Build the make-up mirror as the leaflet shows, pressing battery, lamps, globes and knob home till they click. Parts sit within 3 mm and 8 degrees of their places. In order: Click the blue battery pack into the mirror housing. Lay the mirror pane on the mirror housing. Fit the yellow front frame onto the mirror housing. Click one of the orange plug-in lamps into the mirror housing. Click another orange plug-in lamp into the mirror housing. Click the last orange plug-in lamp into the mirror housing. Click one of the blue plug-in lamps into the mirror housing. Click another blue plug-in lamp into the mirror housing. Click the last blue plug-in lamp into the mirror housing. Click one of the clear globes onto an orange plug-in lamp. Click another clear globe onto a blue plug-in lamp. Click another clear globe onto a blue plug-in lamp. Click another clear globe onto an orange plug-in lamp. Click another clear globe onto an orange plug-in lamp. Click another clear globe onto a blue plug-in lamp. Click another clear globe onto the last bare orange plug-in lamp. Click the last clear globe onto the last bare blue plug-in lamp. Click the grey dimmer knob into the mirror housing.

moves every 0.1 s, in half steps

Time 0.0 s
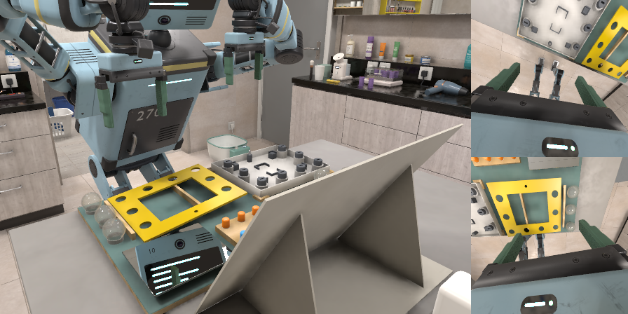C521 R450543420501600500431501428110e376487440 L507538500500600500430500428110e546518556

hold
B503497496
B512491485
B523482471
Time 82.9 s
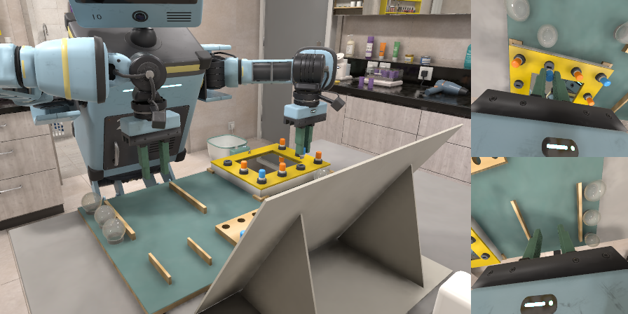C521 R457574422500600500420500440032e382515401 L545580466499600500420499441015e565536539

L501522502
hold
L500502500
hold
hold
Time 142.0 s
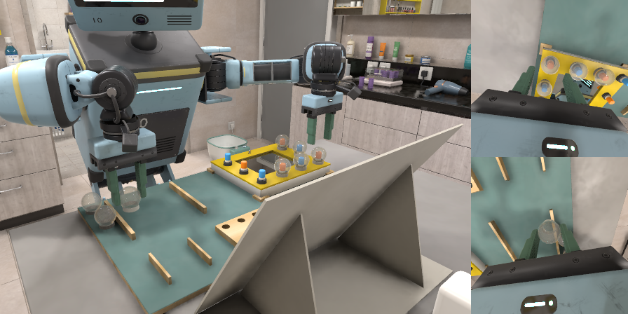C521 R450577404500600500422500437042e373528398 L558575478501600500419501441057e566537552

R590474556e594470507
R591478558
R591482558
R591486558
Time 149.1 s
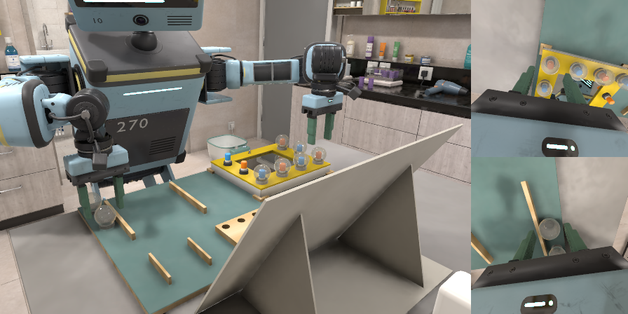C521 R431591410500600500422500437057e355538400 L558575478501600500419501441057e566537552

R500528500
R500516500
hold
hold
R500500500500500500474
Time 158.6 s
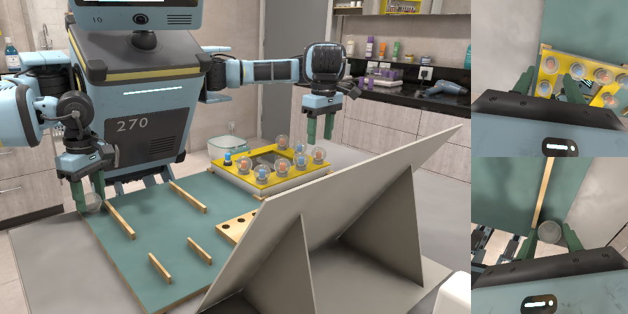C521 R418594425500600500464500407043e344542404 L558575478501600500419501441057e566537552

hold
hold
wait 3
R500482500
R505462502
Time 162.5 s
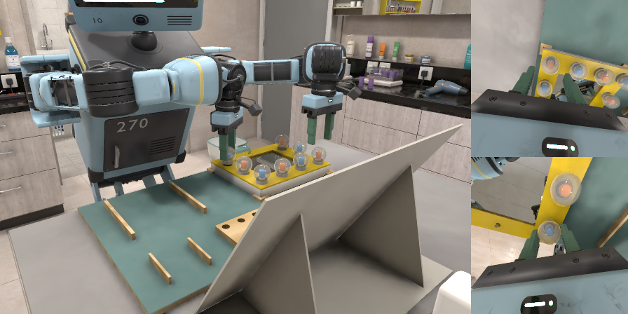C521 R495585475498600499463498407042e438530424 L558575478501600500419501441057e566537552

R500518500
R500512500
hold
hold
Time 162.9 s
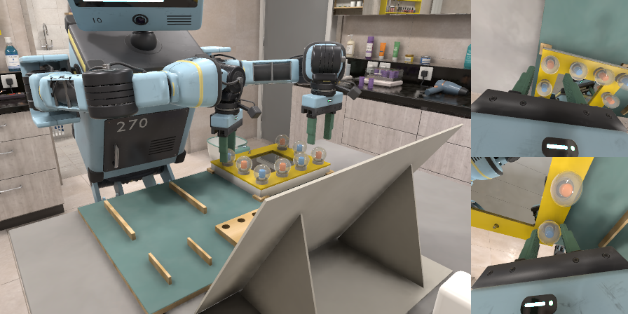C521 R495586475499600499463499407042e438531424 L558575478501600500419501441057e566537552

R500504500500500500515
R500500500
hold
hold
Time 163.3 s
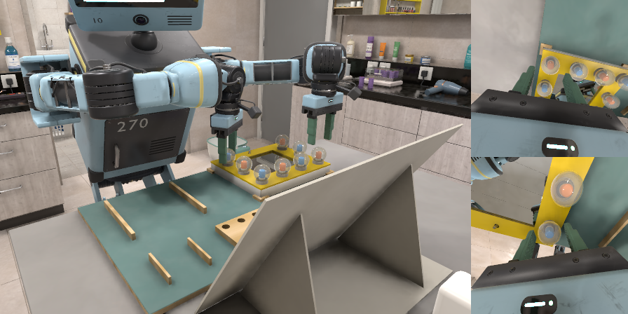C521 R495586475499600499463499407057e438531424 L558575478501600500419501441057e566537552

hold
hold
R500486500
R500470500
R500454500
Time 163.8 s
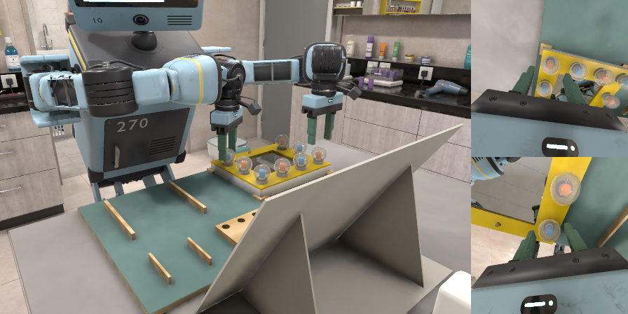C521 R495583475499600499463499407057e438529424 L558575478501600500419501441057e566537552

R500448500
R499452498
R500464500
R500480500
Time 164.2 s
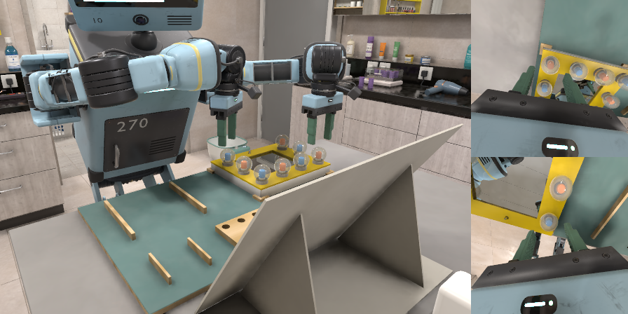C521 R495573475499600499463499407057e437525425 L558575478501600500419501441057e566537552

R500490500
hold
hold
hold
B498498500
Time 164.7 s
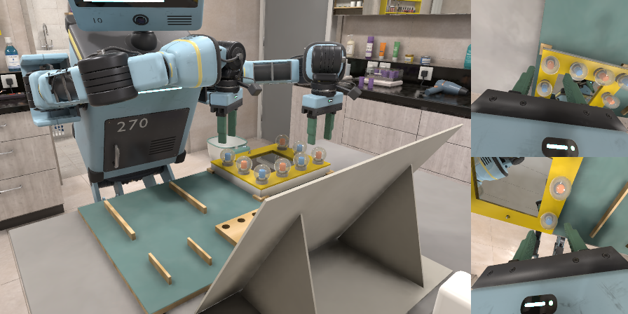C521 R495572475499600499463499407057e437524425 L558575478501600500419501441057e566537552

B494491500
B488483500
B484477500
B483476500
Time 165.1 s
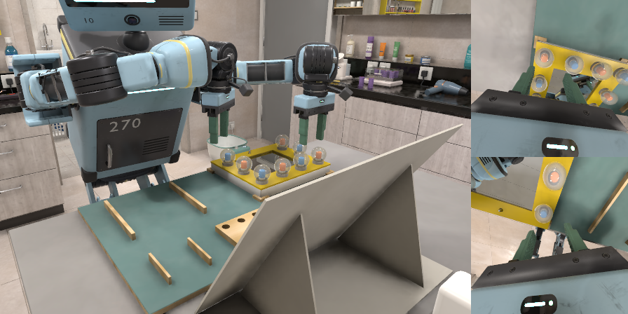C521 R487572475499600499463499407057e430524425 L551575478501600500419500441057e558537552

B486480500
B492489500
hold
hold
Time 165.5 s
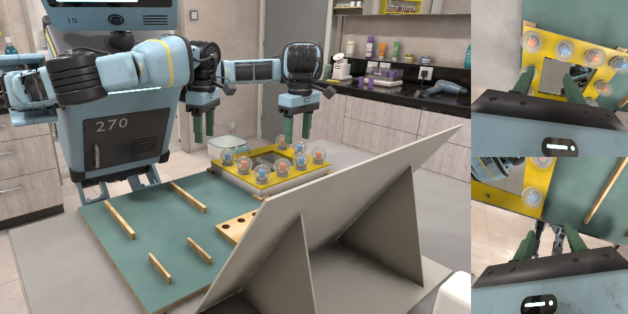C521 R479572475499600499463499407057e422524425 L543575478501600500419501441057e551537553

hold
hold
hold
hold
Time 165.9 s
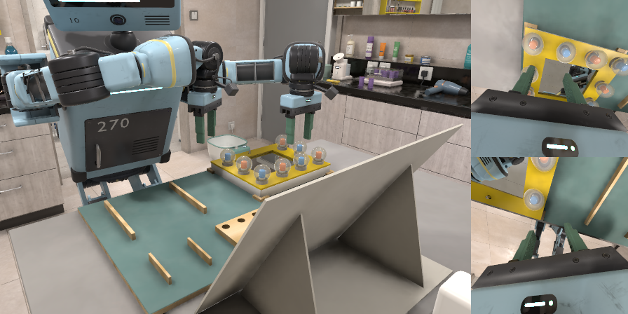C521 R480572475499600499463499407057e423524425 L544575478501600500419501441057e552537553

hold
R489502489500510500500 L500500483500498500480
R475504476500520500500 L497500460500494500500
R459506456500536500500 L495500433500488500500
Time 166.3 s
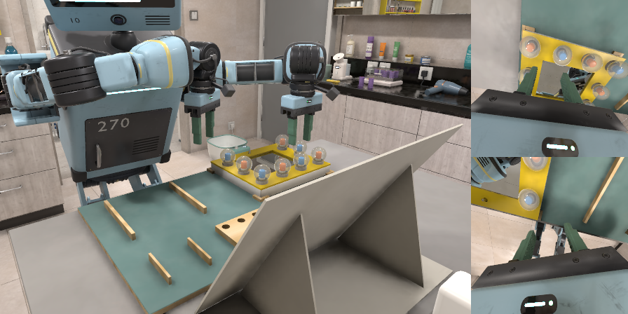C521 R478572473499600499457499410057e420524423 L544575475501600500421500439040e552537549

R447508444500546500500 L494500412500486500500
R444508443500548500500 L494502399500484500500
R449508447500544500500e440496458 L491504393499482498500
R459506458500536500500 L491506393499482498500
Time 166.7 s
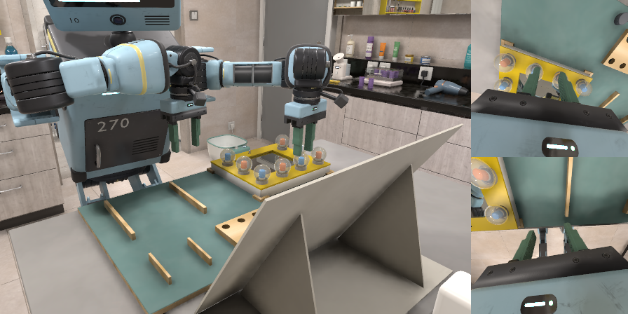C521 R467574461499600499429499430057e408524412 L543575454500600501429501430037e549537528

R470504469500526500500 L493508393497482499500
R484502483500516500500 L494512395497482499500e457492399
R493500492 L494514395499484498500e446490399
L494518399499484498500e438496404
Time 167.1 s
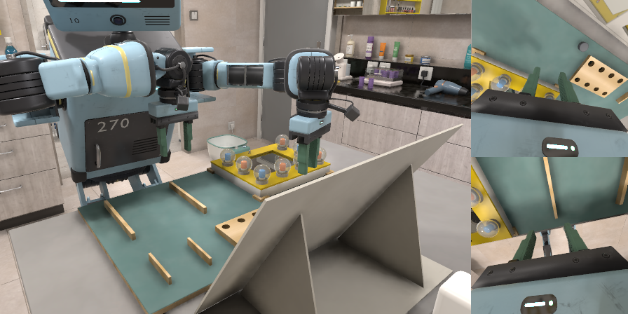C521 R462575457499600500420499440057e402525409 L541578431500600500438501421037e539535506

L494524405497484499500
L496534420497486499500
L498542436499490498500
L499542461499494498500
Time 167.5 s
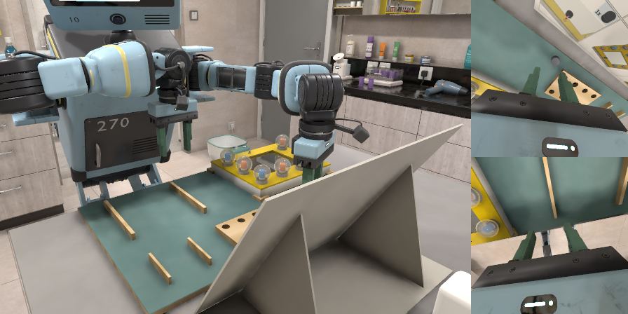C521 R462575457499600500420499439057e402524409 L540584413500600500447500415037e524537488

L500540485
L504528498
L503514501
hold
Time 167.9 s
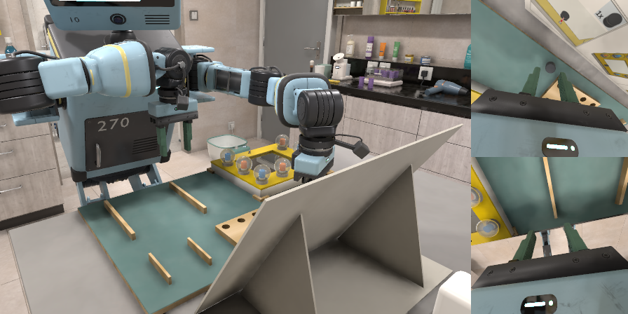C521 R462575457499600499420499439057e402524409 L540590412501600500448500415037e522540486

hold
hold
hold
L504514498
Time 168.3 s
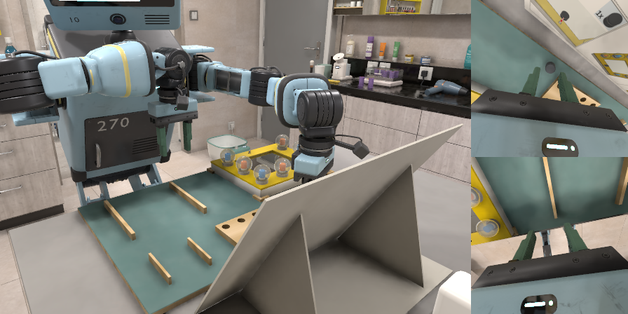C521 R462574457499600499420499439057e402524409 L540591411501600500448500415037e522540486

L503526497
L503532497
L501528497
L499518498
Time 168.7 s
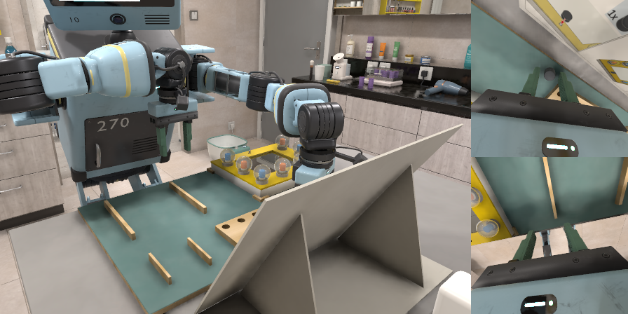C521 R462575457499600500420499439057e402524409 L541597411501600500448500415037e521543485

L500506500
hold
hold
L500500500498500501473
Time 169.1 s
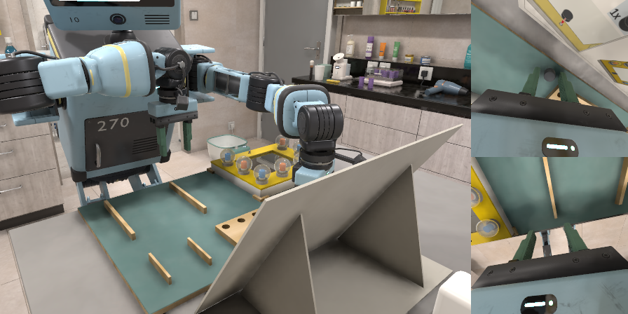C521 R462575457499600499420499439057e402524409 L541597411501600500448500415035e521543485

hold
L500500500500500500500
hold
hold
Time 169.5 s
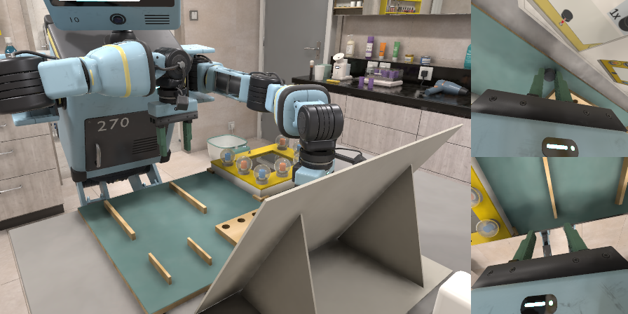C521 R462575457499600500420499439057e402524409 L541597411501600499448500415021e521543486

hold
L500482500
L498462505
L492444523
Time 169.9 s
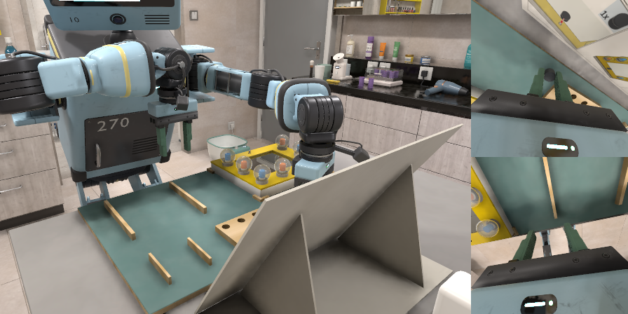C521 R462575457499600500420499439057e402524409 L540592412501600499447500415021e522542486

L486436545e558470552
L481438564
L474448580
L470456590
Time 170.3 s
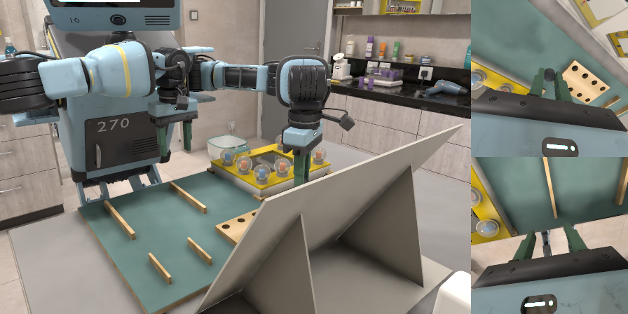C521 R462574457499600500420499439057e402524409 L535579426501600499447500415021e535537500

L466464598
L466470602e546490587
L466474602
L464478603
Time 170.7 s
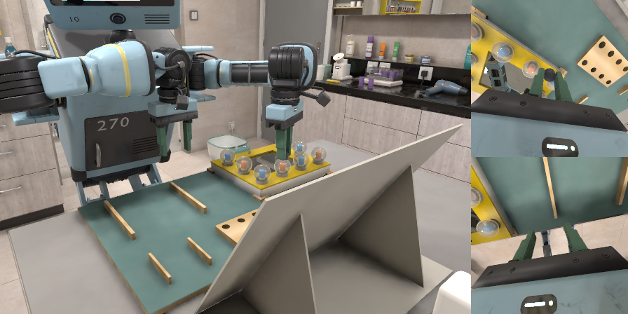C521 R462574457499600500420499439057e402524409 L528573448501600498447499415021e545535519

L463486606
L464488607
L464494607e519498583
L464500607e514494587
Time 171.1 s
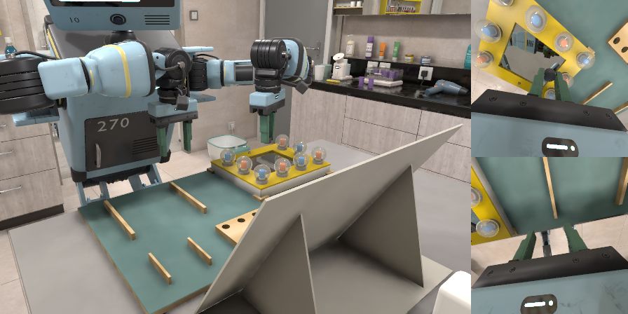C521 R462575457499600500420499439057e402524409 L520571471502600499447500415021e551535536

L464506607e509498587
L466514602e505508582
L466530598e501514582
L472534576
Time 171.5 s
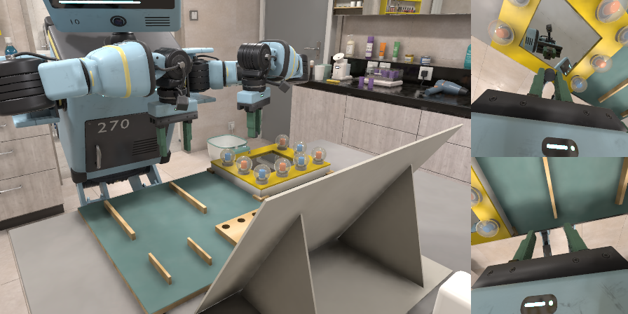C521 R462574457499600499420499439057e402525409 L513575492502600499447500415021e552537554

L482542551
L490546528
L497538510
L501526502
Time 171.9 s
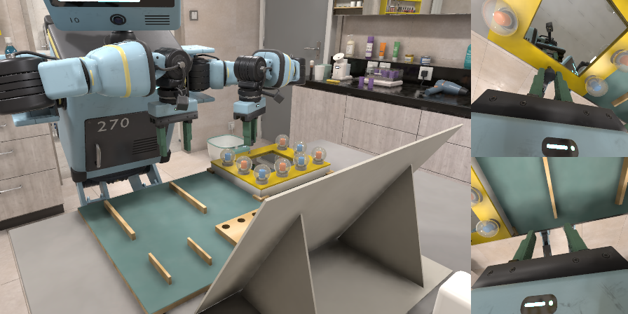C521 R462575457499600500420499439057e402524409 L511584497501600500447500415021e551539562

L500514500
hold
hold
L500502500
L500508500498500501500
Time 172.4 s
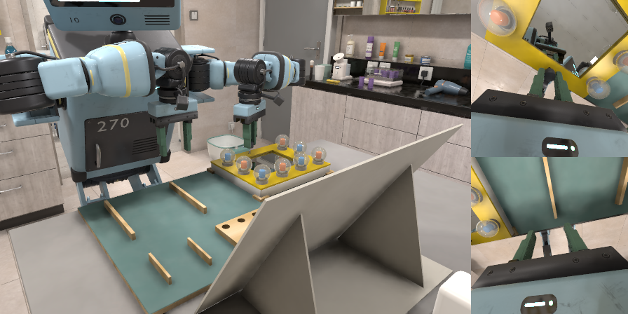C521 R462575457499600499420499439057e402524409 L511585497501600499447500415021e551540562

L503514501
L503518501498500501500
L500518500
L500518500
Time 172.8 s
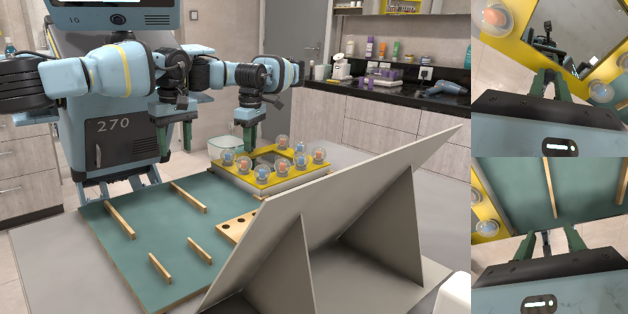C521 R462574457499600499420499439057e402524409 L511588497500600498447499415021e551541563

L502520499
hold
hold
hold
L500506500500500500516
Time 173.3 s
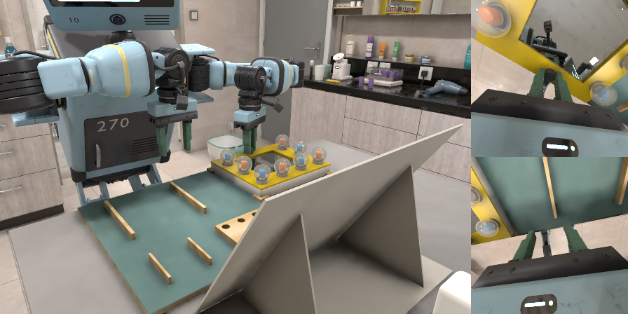C521 R462574457499600499420499439057e402524409 L511590497500600498447499415021e551542563

L500502500
L500500500
hold
hold
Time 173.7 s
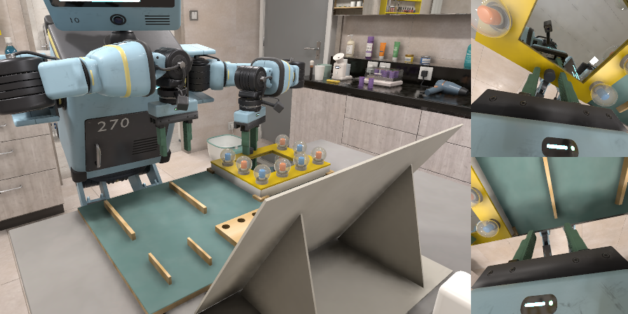C521 R462575457499600500420499439057e402524409 L511590497500600498447499415037e551542563

hold
hold
L500482500500500500538
L506464504
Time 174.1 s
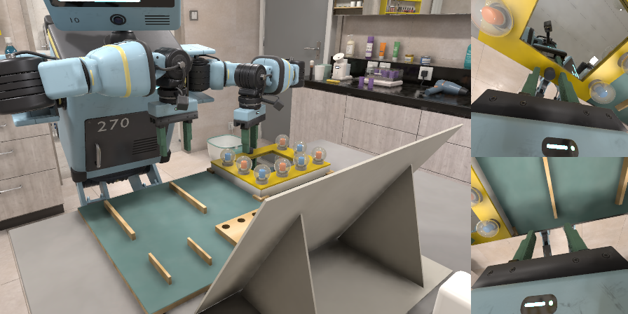C521 R462575457499600500420499439057e402524409 L512587497501600498447499415045e551542563

L525448518
L546440533
L564440545
L571448553
